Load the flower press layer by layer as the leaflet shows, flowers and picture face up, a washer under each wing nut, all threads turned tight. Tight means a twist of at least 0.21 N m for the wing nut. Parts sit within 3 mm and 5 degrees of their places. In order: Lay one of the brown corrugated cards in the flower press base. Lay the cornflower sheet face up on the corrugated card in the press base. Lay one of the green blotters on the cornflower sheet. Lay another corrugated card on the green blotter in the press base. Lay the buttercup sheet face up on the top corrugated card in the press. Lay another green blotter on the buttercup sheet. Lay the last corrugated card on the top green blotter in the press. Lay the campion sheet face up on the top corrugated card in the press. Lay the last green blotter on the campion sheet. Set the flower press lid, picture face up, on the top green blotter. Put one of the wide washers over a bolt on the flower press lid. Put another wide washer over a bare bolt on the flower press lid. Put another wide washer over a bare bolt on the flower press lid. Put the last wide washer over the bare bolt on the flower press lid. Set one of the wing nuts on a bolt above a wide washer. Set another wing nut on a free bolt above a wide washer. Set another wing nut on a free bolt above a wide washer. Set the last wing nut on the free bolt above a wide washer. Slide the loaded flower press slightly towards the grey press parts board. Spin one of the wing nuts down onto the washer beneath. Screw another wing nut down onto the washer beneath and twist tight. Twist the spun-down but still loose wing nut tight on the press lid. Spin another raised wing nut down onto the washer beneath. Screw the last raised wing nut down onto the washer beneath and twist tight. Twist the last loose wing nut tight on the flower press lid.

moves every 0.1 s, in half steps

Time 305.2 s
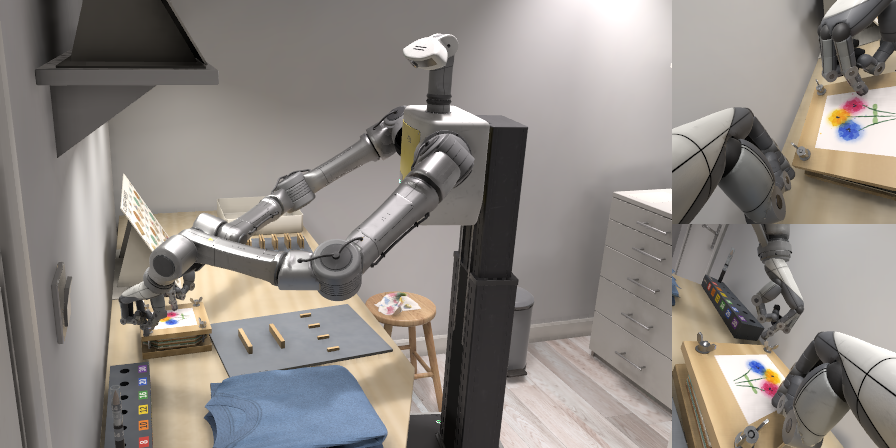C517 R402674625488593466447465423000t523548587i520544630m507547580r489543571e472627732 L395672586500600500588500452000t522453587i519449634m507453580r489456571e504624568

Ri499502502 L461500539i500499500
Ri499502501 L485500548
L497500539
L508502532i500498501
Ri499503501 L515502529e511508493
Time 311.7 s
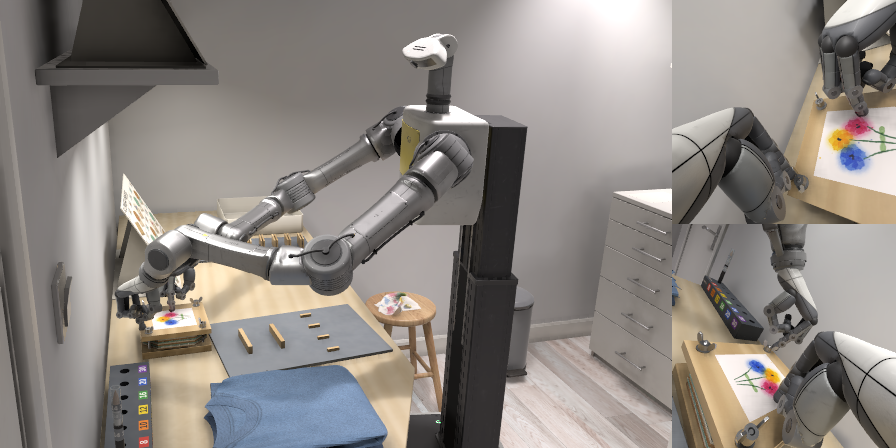C517 R402674626488593466447465423000t522548587i519552634m507547580r489543571e472627733 L392672595500600499588500452000t522453587i519449634m507453580r489456571e499624573

Ri498504502 L515504529e511508493
Ri499503501 L525504519
L533502509
Ri499501500 L532504494
L527504478
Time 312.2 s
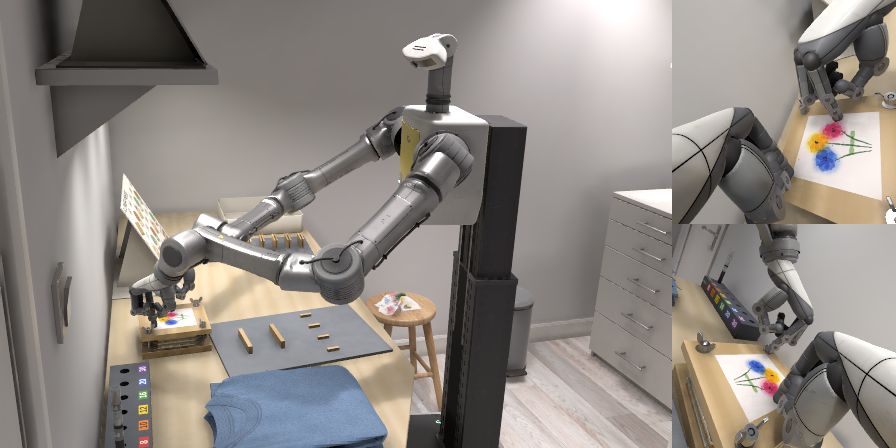C517 R402674625488593466447464423000t522548587i519551634m507547580r489543571e472627733 L399672598500600499588500452000t522453587i518445635m507453580r489456571e505627568

L529502459
Ri499501501 L523502447
Ri499499500 L479500446i500502499
L433502457
Ri500499499 L434502500i500499500
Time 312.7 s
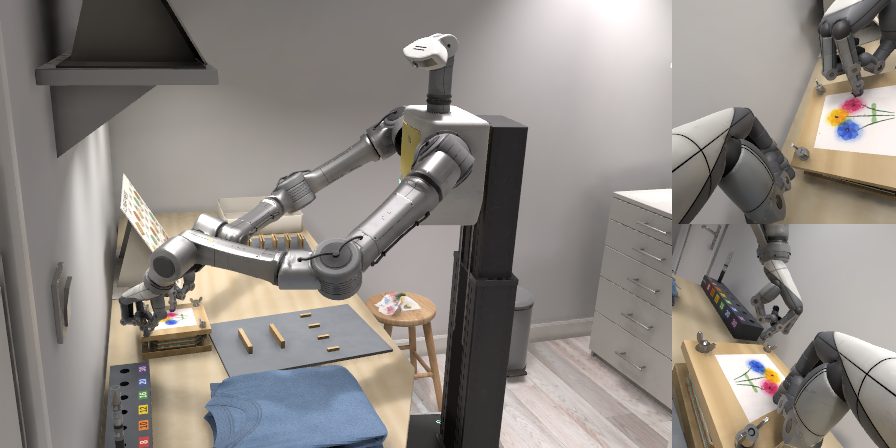C517 R402674625488593466447464423000t522548587i519550634m507547580r489543571e472627733 L395672586500600500588500452000t522453587i519449634m507453580r489456571e504623567

Ri499501500 L461500539i500501500
L483498547
Ri500499500 L496500541i500501500
L508504532i500499500
Ri500497499 L517504529i500498501
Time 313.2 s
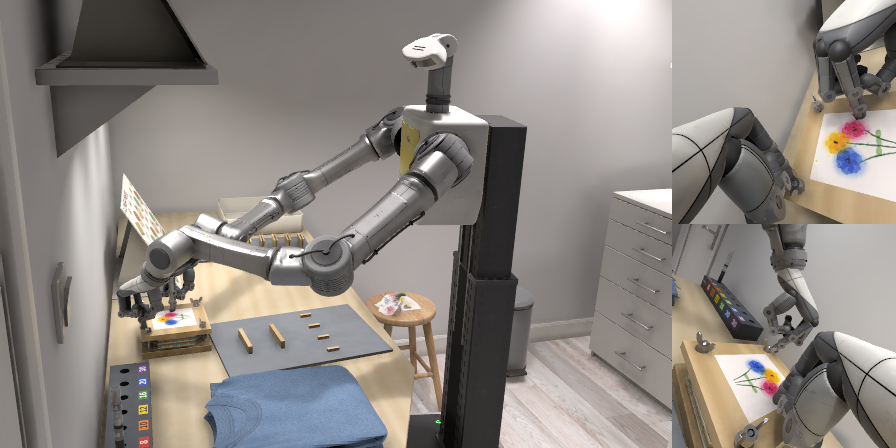C517 R402674625488593466447465423000t522548587i519549634m507547580r489543571e472627733 L392672596500600499588500452000t522453587i519450634m507453580r489456571e500624572

Ri499500499 L526502522
L532502511i500498501
L532504494
Ri500499499 L530502477i500502499
L531502460i500503499
